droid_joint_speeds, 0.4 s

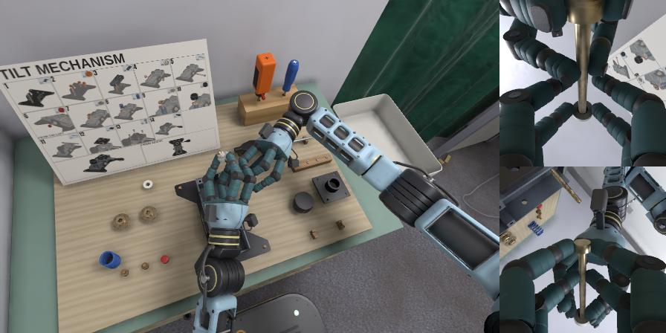R joints 59 6 -46 45 120 -100 -137, 472 45 165, -57 80 -19, -67 -32 67, 12, tips 19 -14 130, 19 14 130, -19 9 131, -19 -10 131. L joints -13 12 -21 126 -40 -6 2, 504 81 211, 90 -35 26, 43 57 -70, 16, tips 19 16 131, 19 -16 131, -19 -17 131, -19 17 131. Torso joints 639. Base. Camera 253 182 692, 42 -25 -87, -33 -94 11

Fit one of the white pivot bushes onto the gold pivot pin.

[0.00, 0.00, 0.00, 0.00, 0.00, 0.00, 0.00, 1.00, 0.000, 0.000, 0.000, 0.000, 0.000, 0.000, 0.000, 0.000, 0.000, 0.000, 0.000, 0.000, 0.00, 0.00, 0.00, 0.00, 0.00, 0.00, 0.00, 0.70, 0.000, 0.022, 0.002, 0.000, -0.022, 0.000, 0.000, -0.031, 0.002, 0.000, 0.030, 0.002, 0.000, 0.000, 0.000, 0.000]
